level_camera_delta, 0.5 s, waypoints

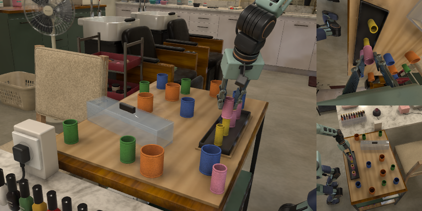R 226 321 846, -2 89 45, -100 0 -5, 31. Base. Camera 443, 2 37 93, 100 -4 0

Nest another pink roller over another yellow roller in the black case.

R500542500500500500470
